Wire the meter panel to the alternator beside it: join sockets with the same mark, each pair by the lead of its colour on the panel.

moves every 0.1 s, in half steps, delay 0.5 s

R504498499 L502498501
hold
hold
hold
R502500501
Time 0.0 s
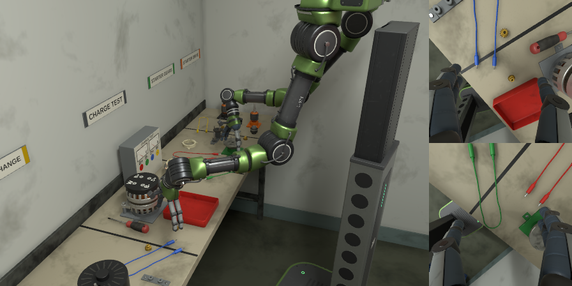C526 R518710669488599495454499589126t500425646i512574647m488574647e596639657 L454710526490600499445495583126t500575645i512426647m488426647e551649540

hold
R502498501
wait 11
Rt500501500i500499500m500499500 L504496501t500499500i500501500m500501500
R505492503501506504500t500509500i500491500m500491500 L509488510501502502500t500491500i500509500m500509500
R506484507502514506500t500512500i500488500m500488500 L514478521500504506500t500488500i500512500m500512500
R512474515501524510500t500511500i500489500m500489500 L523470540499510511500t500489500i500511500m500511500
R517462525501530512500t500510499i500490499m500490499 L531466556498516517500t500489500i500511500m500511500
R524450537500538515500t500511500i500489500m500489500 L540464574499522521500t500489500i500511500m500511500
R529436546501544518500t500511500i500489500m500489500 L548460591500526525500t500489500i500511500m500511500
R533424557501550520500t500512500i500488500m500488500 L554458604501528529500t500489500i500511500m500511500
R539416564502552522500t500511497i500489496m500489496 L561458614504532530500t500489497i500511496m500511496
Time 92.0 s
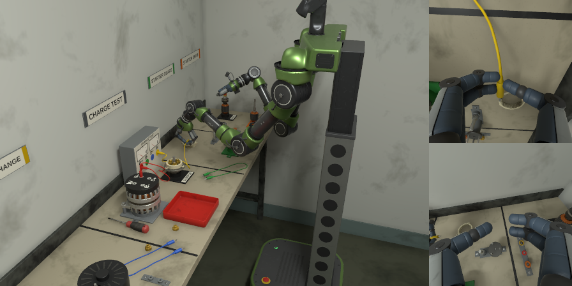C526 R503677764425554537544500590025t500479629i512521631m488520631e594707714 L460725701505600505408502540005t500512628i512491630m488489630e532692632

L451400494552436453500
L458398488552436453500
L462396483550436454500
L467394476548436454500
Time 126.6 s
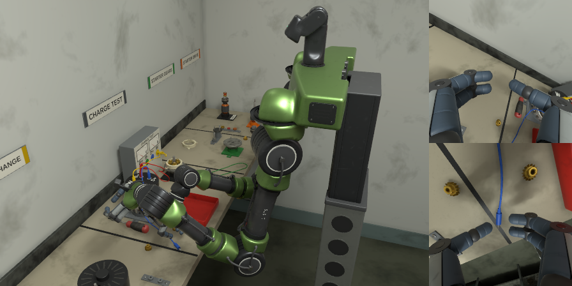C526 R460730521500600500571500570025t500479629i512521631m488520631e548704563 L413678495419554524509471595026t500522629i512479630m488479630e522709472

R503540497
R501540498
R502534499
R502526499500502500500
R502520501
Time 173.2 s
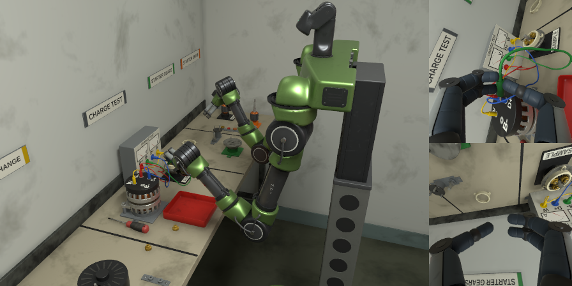C526 R490677687449582525455499411021t500481629i512519631m488518630e555699628 L452685583448525582549587505005t500512628i512490630m488489631e535708509

L429506475553474466500
L433506482548476471500
L441508486541478475500
L455512493532482481500
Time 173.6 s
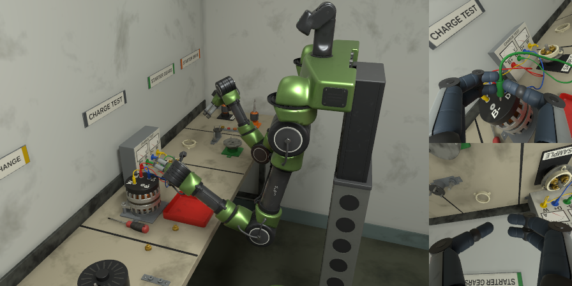C526 R490677687449582525455499411021t500481629i512519631m488518630e555699628 L442686575439513578567561542005t500512628i512490630m488489631e537709505

L468516496523486486500
L483522498514492492500
L494526500
L500520500
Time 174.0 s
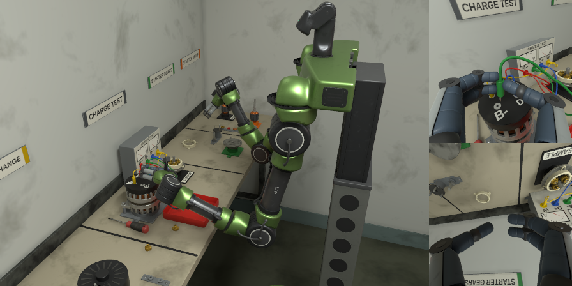C526 R490677687449582525455499411021t500481629i512519631m488518630e555699628 L429687571429502570568527568005t500512628i512490630m488489631e537709503

hold
hold
hold
hold
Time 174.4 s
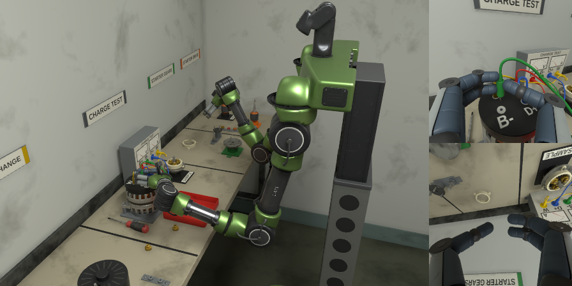C526 R490677687449582525455499411021t500481629i512519631m488518630e555699628 L423690570424499565564512576005t500512628i512490630m488489631e536709504

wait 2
L502504499
L502510499
L502512499501500498500
L502510499
L501508498
L501508498
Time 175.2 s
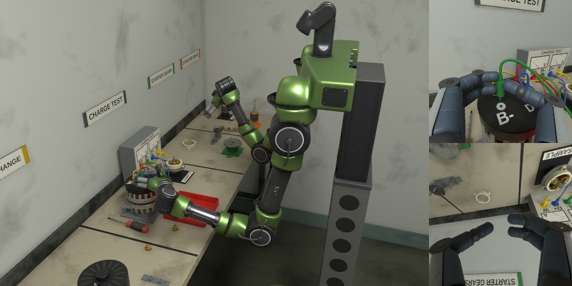C526 R490677687449582525455499411021t500481629i512519631m488518630e555699628 L423692570424499565564512576005t500512628i512490630m488489631e537709504

L501508498
L502508499
L502508499
L502508499
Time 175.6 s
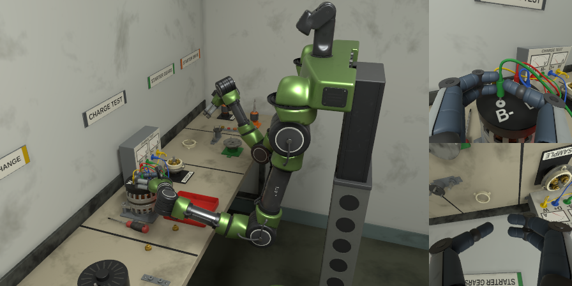C526 R490677687449582525455499411021t500481629i512519631m488518630e555699628 L423694570424499565564511576005t500512628i512490630m488489631e537709504

L502506499
hold
hold
hold
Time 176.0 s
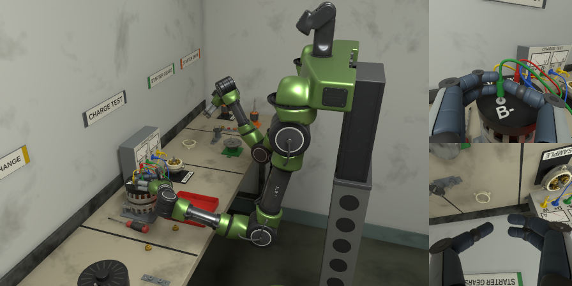C526 R490677687449582525455499411021t500481629i512519631m488518630e555699628 L423696570424499565564510576005t500512628i512490630m488489631e538709503

L501506498t500489493i500510495m500510494
L501512498498500501500t500488493m500511494
L503518497498500499500
L503520497
